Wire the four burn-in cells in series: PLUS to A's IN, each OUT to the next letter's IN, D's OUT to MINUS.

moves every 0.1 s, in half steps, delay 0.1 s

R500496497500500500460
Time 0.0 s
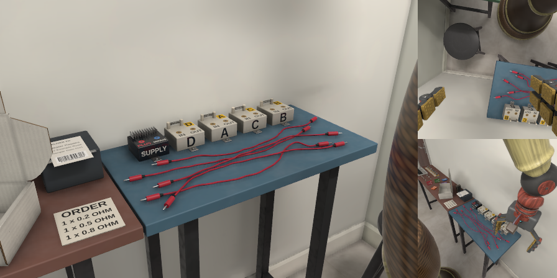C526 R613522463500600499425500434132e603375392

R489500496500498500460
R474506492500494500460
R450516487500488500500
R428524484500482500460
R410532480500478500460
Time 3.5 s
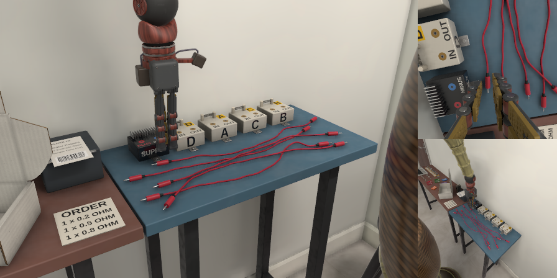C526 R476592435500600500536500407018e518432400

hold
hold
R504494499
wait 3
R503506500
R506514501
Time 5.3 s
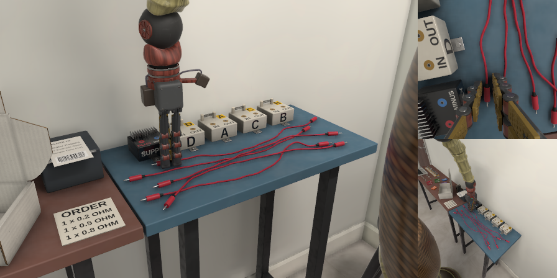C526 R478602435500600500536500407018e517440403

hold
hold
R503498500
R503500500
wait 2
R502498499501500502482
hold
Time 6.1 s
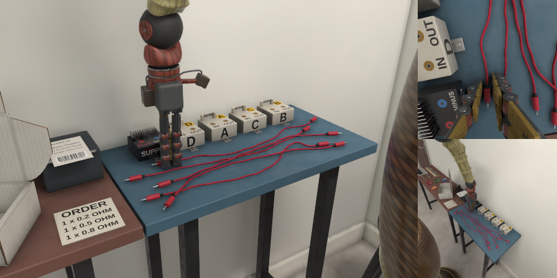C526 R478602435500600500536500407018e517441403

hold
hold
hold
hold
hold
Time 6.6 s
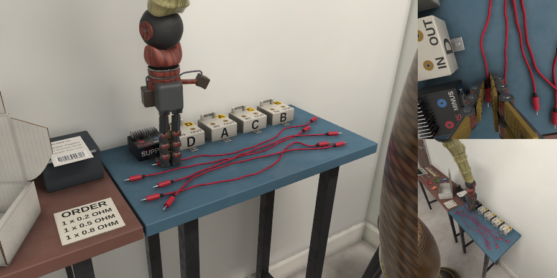C526 R478603435500600500536500407009e517441402

hold
hold
hold
R502482499504498499500
R503466500509494498500
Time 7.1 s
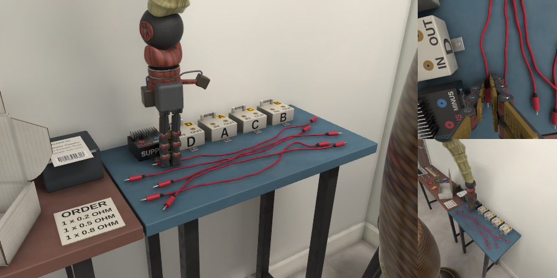C526 R478602435500600501536501407009e517440402

R501458502522486496500
R504464502532478493500
R500468503540472493500
R498468504542470493500
R498468504546470491500
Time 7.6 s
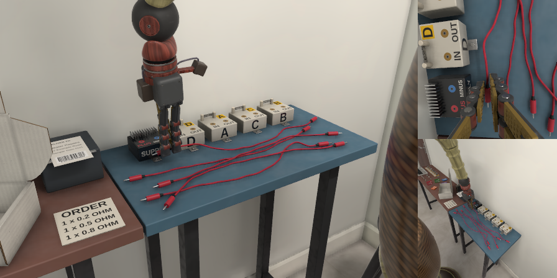C526 R477594436501597524552520417009e518433389

R499466506546468488500
R498466507549466486500
R495466506548466484500
R495468504547466483500
R494468505547466483500
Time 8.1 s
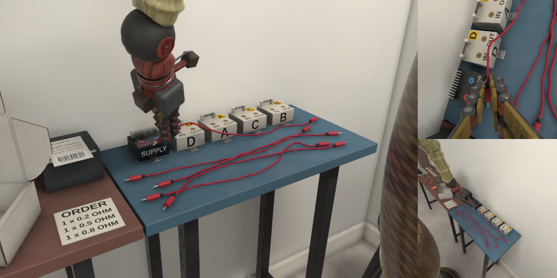C526 R476586437499579561576540449009e522439372

R494468505548466481500
R492468506547468480500
R491468504546468478500
R488468507548468477500
R486468508548468477500
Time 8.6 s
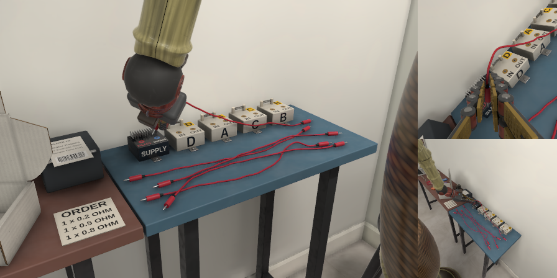C526 R473579438488550585593537491009e521449364

R480470510548468477500
R474476509548470477500
R471490511549470479500
R471508511547470480500
R479532508542474483500
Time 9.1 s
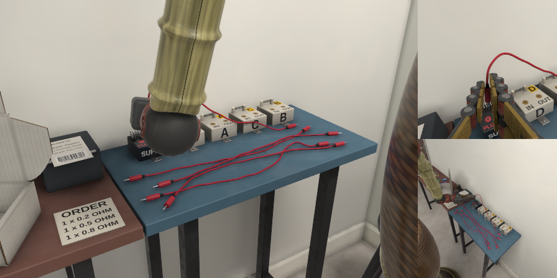C526 R466575441469516594595513529009e519467365

R488546504533480488500
R498544501518488494500
R503528500
R504510499e512526496
hold
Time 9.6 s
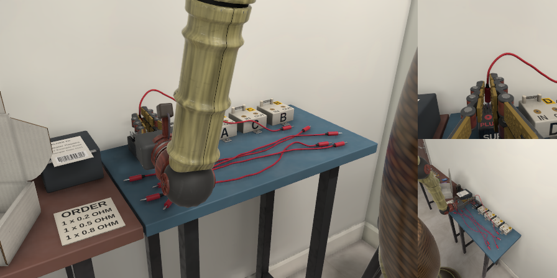C526 R463585442459501591591500541009e521483367

hold
hold
R501512502502500499500
R500520500504500499500
R502518499504500499500
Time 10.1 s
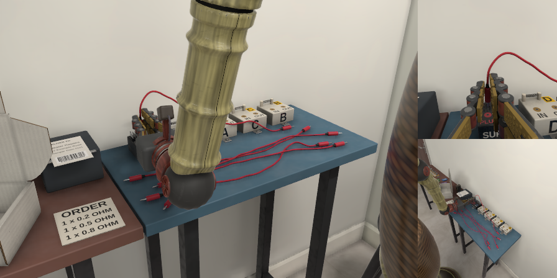C526 R463586442459501591591499541009e521487367

R502508499
R502504499
R502502499
R502504499
R503506500
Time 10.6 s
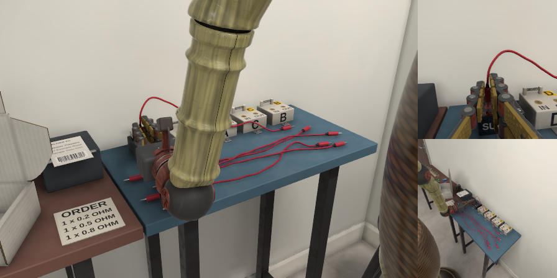C526 R463589442459499591591498541009e521490367

R504504499
hold
hold
R504504499
R506508498497500500500
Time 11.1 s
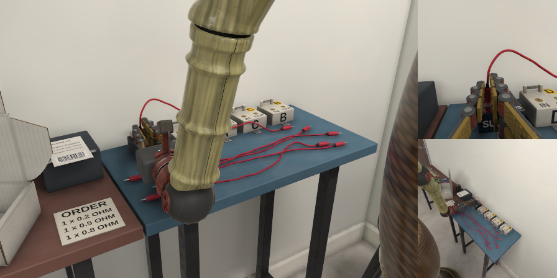C526 R463590442459499591591498541009e521491367

hold
hold
R506504498
hold
R506504498
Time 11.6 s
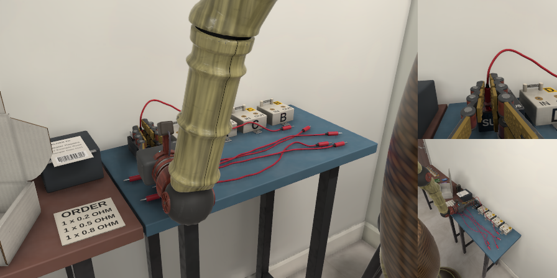C526 R463592442458500591591499542009e521492367

R506506498
R508508497
R508506497498500497500
hold
hold
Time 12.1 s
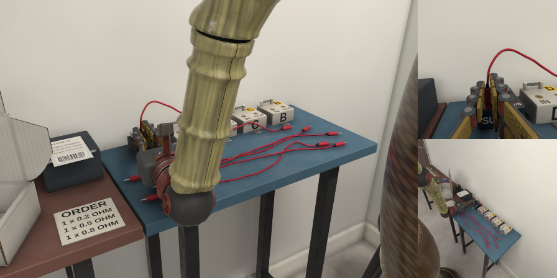C526 R463592442458500591591498542009e521492367

R504500499500502500500
R503492500503502500500
R500492500
hold
R503494500
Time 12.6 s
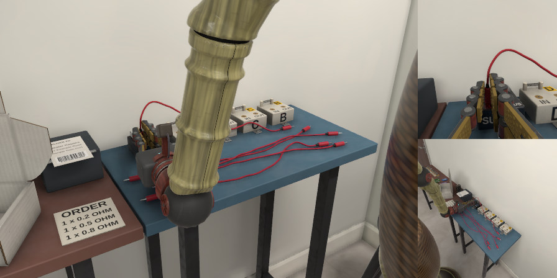C526 R463592442459499591591498541009e521492367

R503496500498500501500
hold
R504498499
hold
hold
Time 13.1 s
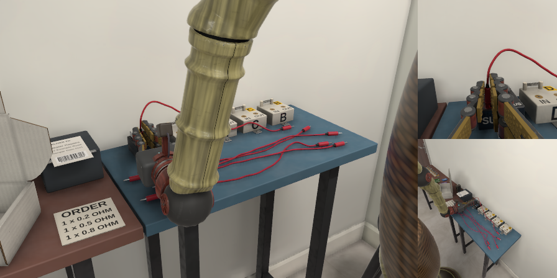C526 R463592442459499591591498541009e521492367

R503498500500500500510
R503500500500500500509
hold
R503498500
hold
R505492496
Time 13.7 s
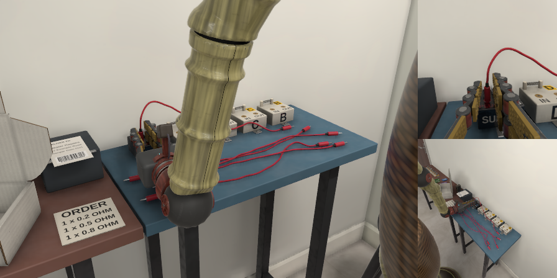C526 R463592442459499591591498541018e521493367

R510490483500498500500
R515482469498498504500
R521462457488500517500
R527442455474504532500
R539432476463514547500
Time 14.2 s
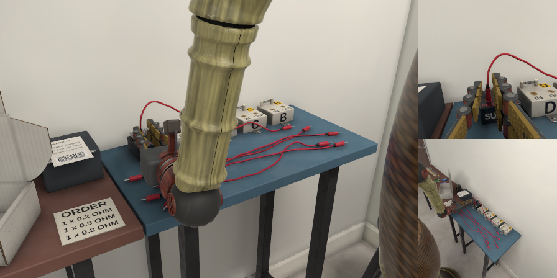C526 R467586434459504591591512540018e522482362

R556436501457524557500
R565454524457532559500
R571474535458538561500
R569486539461540561500
R565490537464542562500
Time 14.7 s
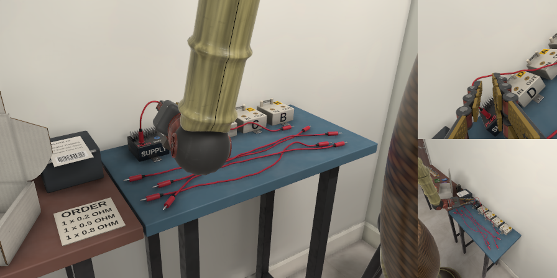C526 R482576439478523595575566501018e527460362

R562492534466544562500
R559494533469546563500
R558496532471546561500
R557496533472548560500
R555496531474550559500
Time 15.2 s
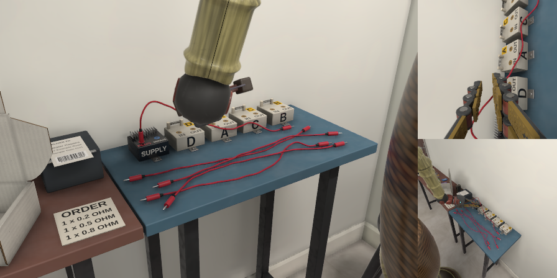C526 R497575447499543590521588458018e535449367

R551496529477552559500
R550498527477554557500
R551500529479554555500
R549498529481556554500
R550500527481558552500
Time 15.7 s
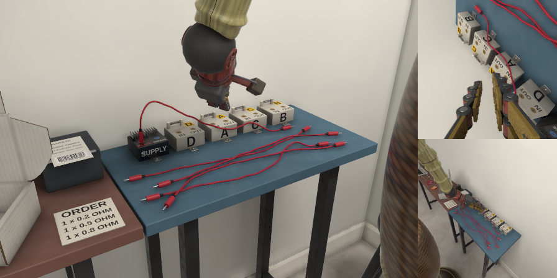C526 R510576455513563576454572448018e544440373

R547500527483560550500
R550500527483562548500
R550500527482564546500
R549502526482564546500
R549504526482566543500
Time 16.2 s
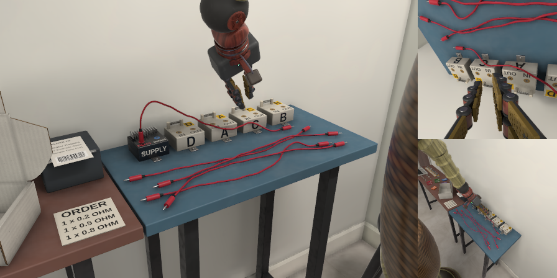C526 R522577462519581555408534481018e551434382

R550506527483568540500
R550508527481568539500
R552510526482568536500
R553512528479570533500
R555516527478572531500
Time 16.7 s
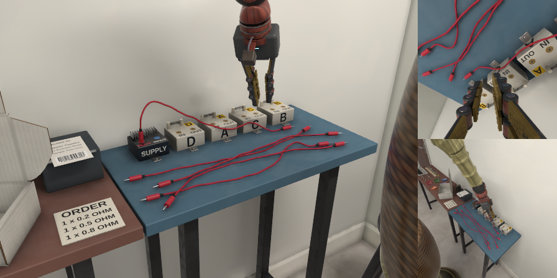C526 R534580470516594529408503539018e557429397

R554522529477572529500
R553530528479572528500
R548542524478568524500
R540550520480558520500
R524544512487536512500
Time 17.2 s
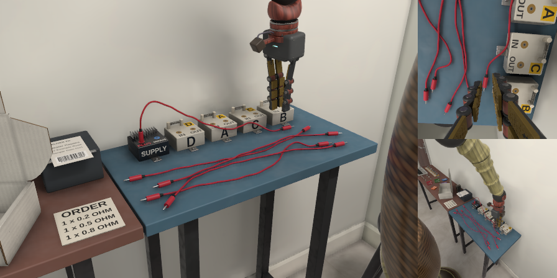C526 R547590477503600503448499585018e567436416

R510534503495516506500
R500514497
R499502496
hold
hold
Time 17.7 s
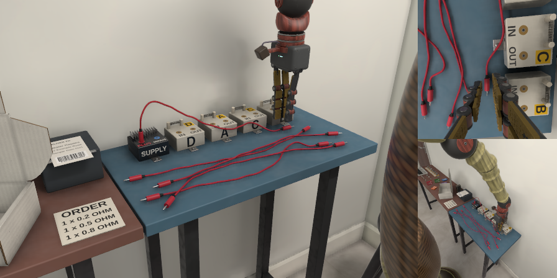C526 R548595478500600500454500589018e568441418

hold
hold
R498494497
R498494494
hold
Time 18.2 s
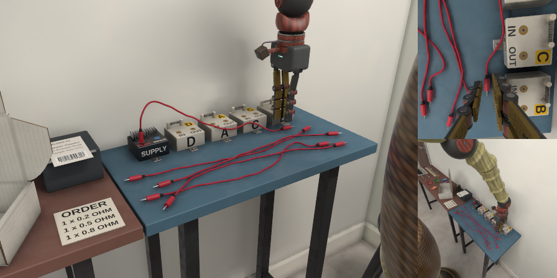C526 R548595478500600500454500589018e568441418

hold
hold
R498506497500502500500
R496516495500504500500
R495526494500504500500
R495526494500504500500
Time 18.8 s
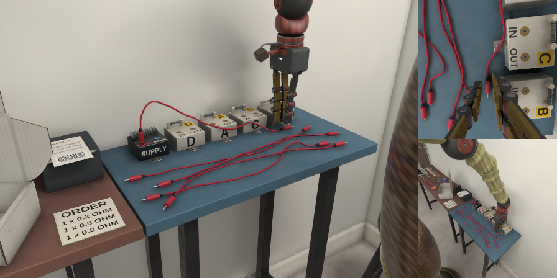C526 R548597477501600500455500589018e567443419

R498522494
R500516497503502500482
R500508497
R500502497
hold
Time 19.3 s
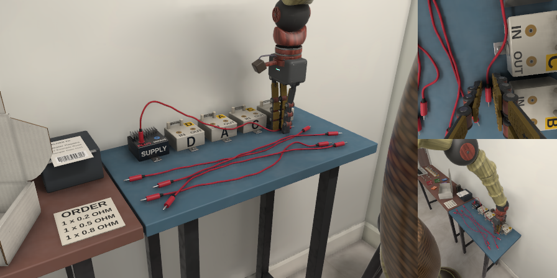C526 R547602477500600500457500590018e567447420

R499500498
R499500498500500500500
hold
hold
hold
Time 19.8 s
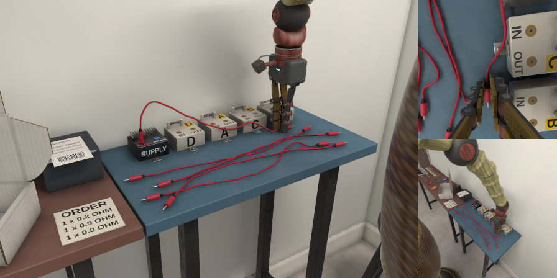C526 R547603477501600500457500590009e566447420

R500482497501500502500
R498464497502504506500
R494438495508512517500
R489424488513520530500
R484418485516524538500
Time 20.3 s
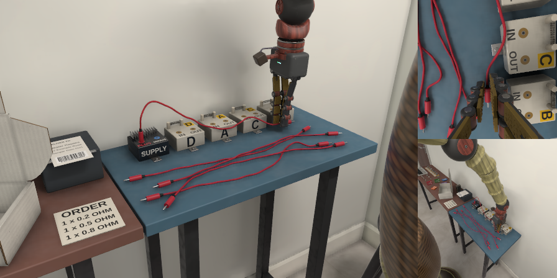C526 R546595477493600504463493592009e571436415

R481424484514524539500
R474434485513524540500
R468440481512524543500
R466446478511524544500
R468452477511522542500
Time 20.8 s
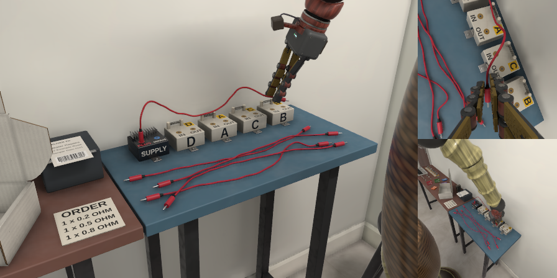C526 R540577472462590521490473596009e582431395

R466458478509520538500
R459458475508520541500
R453454473509522548500
R447452469507524552500
R441450474506522555500
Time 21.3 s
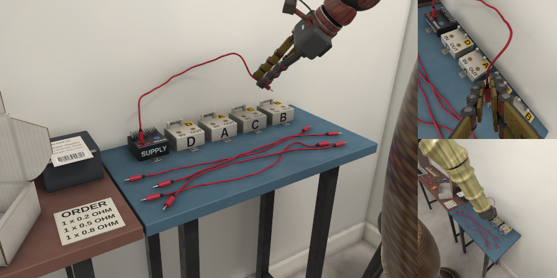C526 R530567466437568537521469593009e583427391

R431456484506522555500
R422466496506522555500
R426488505505520551500e449564553
R443516510506518545500
R455536513505516541500
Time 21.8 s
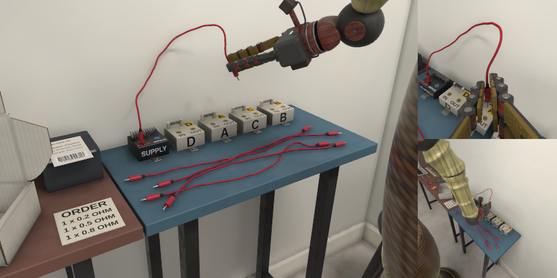C526 R512560464423534554551482584009e574439399

R469548508505516536500
R480554503507516532500
R487560500505516531500
R489564498505514526500
R493570498504510522500
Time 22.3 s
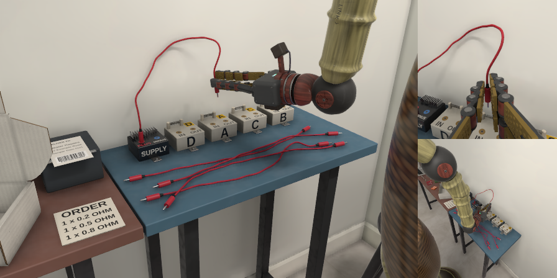C526 R506574468425508566566496575009e566469402

R496562495504506515500
R498546494e482560519
R499524496
hold
hold
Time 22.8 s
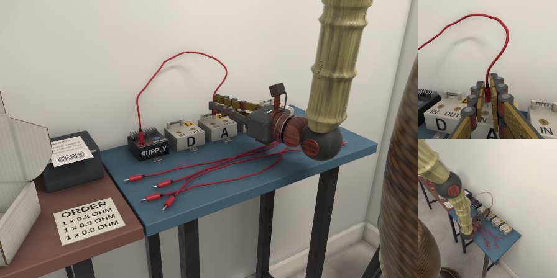C526 R505587467428501569569500572009e563483404

hold
hold
hold
hold
R502498499
hold
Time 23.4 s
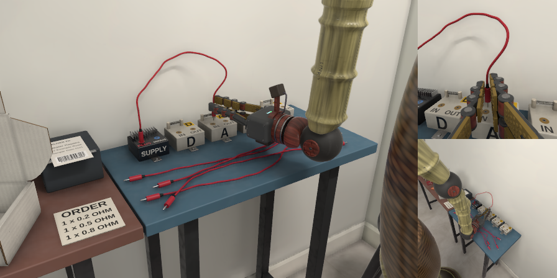C526 R505587467428501569569500572009e563483404

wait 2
R499498496
R497500492503500500500
R497502490
R498502491504500502500
R501502494
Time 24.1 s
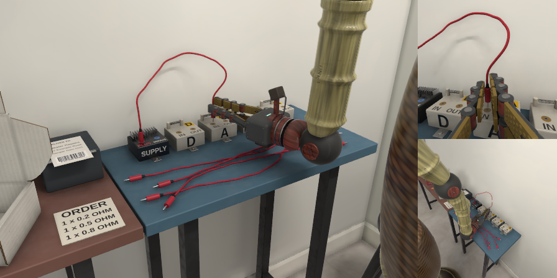C526 R505588466428500569569499572009e562485404

R500504497
R500504500
R501504502
R502506499
R500506497499500498500
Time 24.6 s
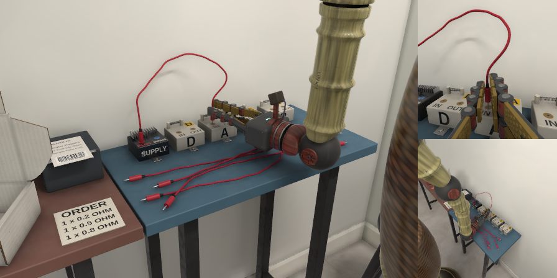C526 R504589466428499569569499572009e562487404

R500504497
hold
hold
R502504496
R502508496499500498500
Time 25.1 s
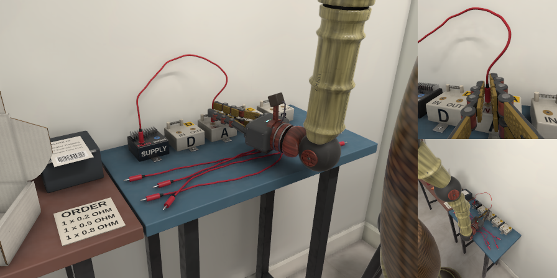C526 R504590466428499569569499572009e562488404

R502516493
R502520493496500498500
R502520493
R502514493495500496500
R502504496498500497500
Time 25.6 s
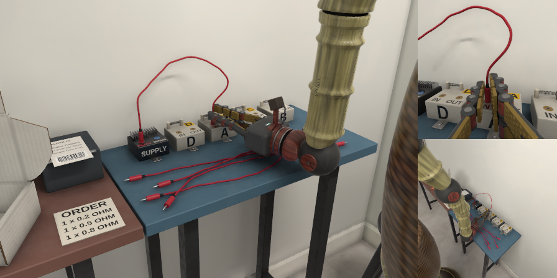C526 R505592466428498569569499572009e562490404

R500494500500500500500
R500492500
hold
R499496498
R500498497
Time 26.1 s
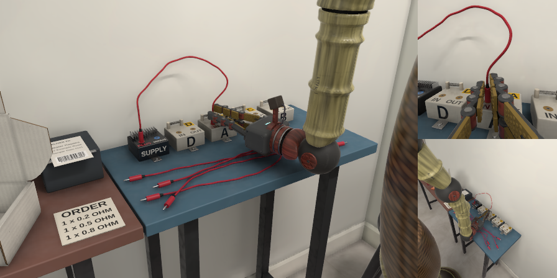C526 R504592466428499569569499572009e562489404

R500498497500500500500
hold
hold
R500500497500500500510
hold
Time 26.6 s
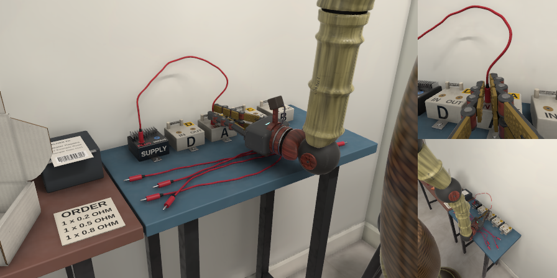C526 R504592466428499569569498572009e561489404

hold
hold
R500494500
R503492498
R515490486
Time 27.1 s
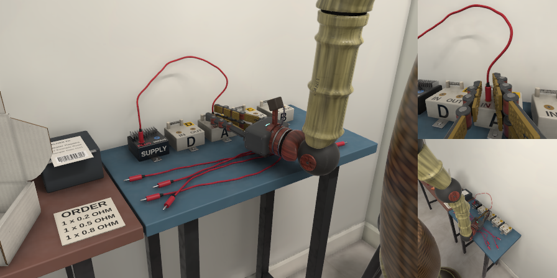C526 R504592466428499569569499572019e561489404

R527484475502500496500
R533468468511494474500
R533450468524488452500
R525440469534482438500
R510444470537474433500
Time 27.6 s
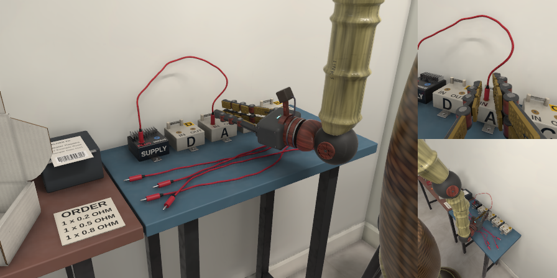C526 R511585459425509566562475574019e568472404

R493454468540468436500
R481468464539462439500
R474482462540458440500
R473484463543456443500
R471490461542454446500
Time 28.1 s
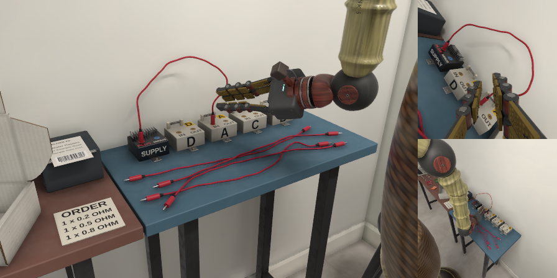C526 R508577450419533548510427567019e571449400

R473490463542452449500
R472494466543450451500
R473494467543448453500
R475496466542446456500
R475496469541444457500
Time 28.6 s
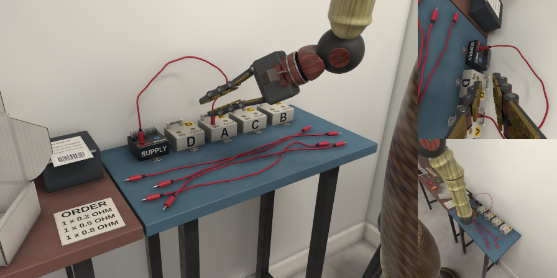C526 R501576441421554528452416526019e568437395

R476498468540442460500
R475498469539440461500
R476500468537440463500
R476500471538438464500
R477502469537436465500
